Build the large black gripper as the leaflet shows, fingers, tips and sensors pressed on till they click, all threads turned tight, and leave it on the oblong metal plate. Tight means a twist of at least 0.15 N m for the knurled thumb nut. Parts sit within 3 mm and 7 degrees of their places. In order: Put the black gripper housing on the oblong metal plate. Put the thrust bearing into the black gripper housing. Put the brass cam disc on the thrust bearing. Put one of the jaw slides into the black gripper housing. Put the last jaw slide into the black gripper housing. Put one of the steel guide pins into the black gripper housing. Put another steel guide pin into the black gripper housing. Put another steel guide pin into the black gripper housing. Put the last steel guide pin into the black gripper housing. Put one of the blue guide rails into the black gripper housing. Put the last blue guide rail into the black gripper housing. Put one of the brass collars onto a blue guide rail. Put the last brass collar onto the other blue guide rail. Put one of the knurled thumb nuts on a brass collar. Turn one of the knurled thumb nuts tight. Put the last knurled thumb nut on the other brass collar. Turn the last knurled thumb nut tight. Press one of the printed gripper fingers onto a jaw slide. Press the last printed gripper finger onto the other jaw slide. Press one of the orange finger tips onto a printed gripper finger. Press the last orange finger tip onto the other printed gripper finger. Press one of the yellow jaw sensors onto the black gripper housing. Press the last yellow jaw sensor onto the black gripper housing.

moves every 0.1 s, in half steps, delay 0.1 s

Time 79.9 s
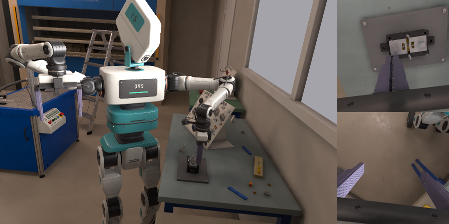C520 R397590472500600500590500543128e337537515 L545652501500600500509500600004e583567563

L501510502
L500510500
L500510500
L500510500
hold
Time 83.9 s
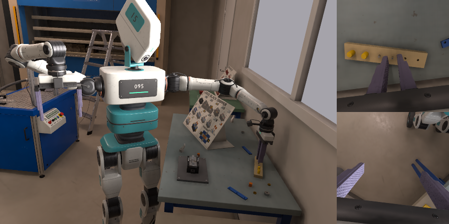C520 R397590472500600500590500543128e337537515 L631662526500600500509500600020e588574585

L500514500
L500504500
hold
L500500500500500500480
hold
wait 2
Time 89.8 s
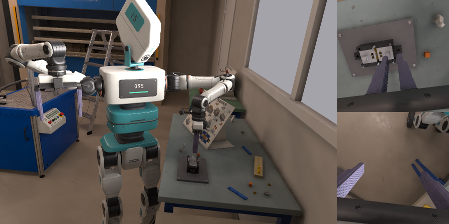C520 R397590472500600500590500543128e337537515 L548647521500600500513500599020e588568587

L622502499502510499500e501504546
L623502497502510499500e499500531
L624500495500510497500e499500521
L623500497500510497500
L623500497499510498500
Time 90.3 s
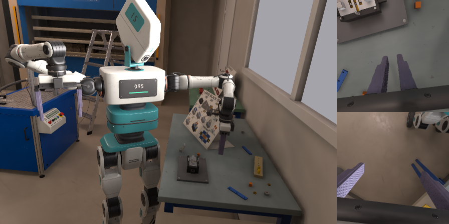C520 R397590472500600500590500543128e337537515 L582647520499600500522500598020e588569595

L623500497499510498500
L623504497500508497500
L624520495500510497500
L619538495500510497500
L596546495500508497500
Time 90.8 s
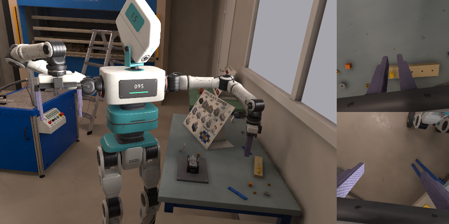C520 R397590472500600500590500543128e337537515 L616650520499600500531501595020e588571586

L566544496
L533526497499502496500
hold
L500502497
hold
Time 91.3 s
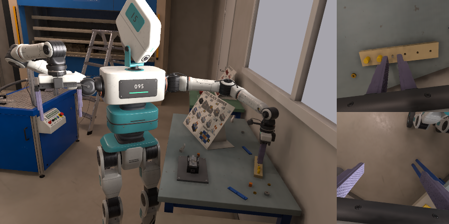C520 R397590472500600500590500543128e337537515 L628657519500600500534500594020e588574581

hold
L500512500
L500524500
L499530498e501504489
L500528500
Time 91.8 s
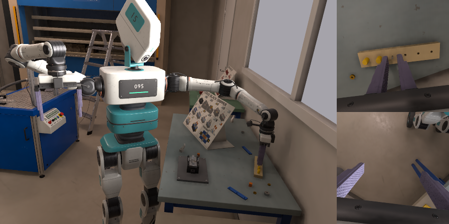C520 R397590472500600500590500543128e337537515 L628662519500600500534500594020e588575579

L502516499500500500500
hold
hold
L498500501500500500480
hold
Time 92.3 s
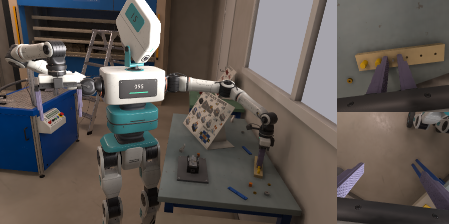C520 R397590472500600500590500543128e337537515 L628664519500600500534500594020e587575579

hold
hold
hold
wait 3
L500478500
L493452498
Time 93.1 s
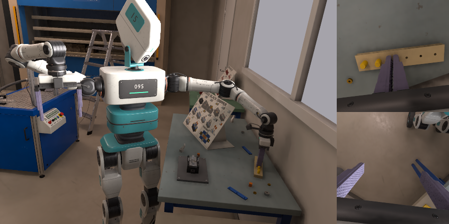C520 R397590472500600500590500543128e337537515 L628663519500600500534500594003e588575579

L464430493500498500500
L429424488500494500500
L401448482501492502500
L380478478501490502500
L373496476501490502500
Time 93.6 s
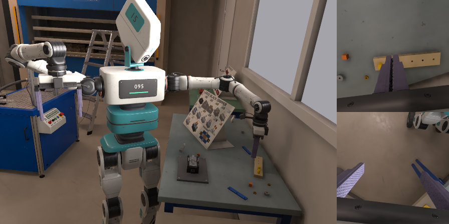C520 R397590472500600500590500543128e337537515 L611648516501600500529500596003e588569587

L372500477500490503500e499490493
L369502477501490504500e498488478
L369502477500490503500e498492471
L370502476500490503500e496494460
L372500474500490503500e493492447
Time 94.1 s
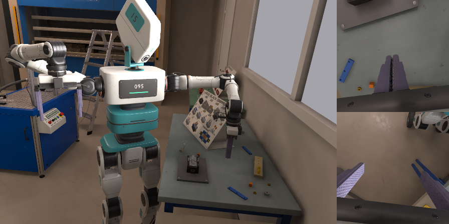C520 R397590472500600500590500543128e337537515 L572647509501600500519500598003e587566581

L372502477501490502500e489492435
L372502477501490502500e484490428
L376502476500492503500e479488425
L387502477498492501500e475492428
L422514486498494501500
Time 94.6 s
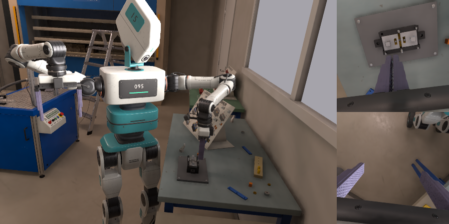C520 R397590472500600500590500543128e337537515 L538648503501600500510500599003e582563561

L459526494
L486522498500498503500
L497512500
hold
hold
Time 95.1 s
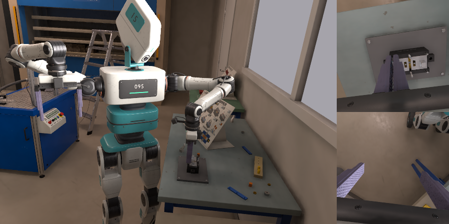C520 R397590472500600500590500543128e337537515 L533652502500600500509500600003e581566557

hold
L500502500
L500504500
L500508500502500499500
L500510500
L500510500
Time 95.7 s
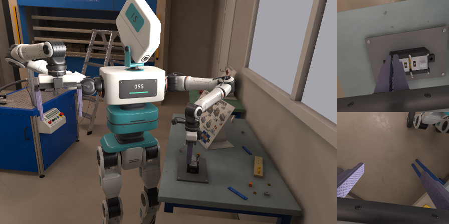C520 R397590472500600500590500543128e337537515 L533653502501600500509500600003e580566556

L500510500
L500508500
hold
L500502500
hold
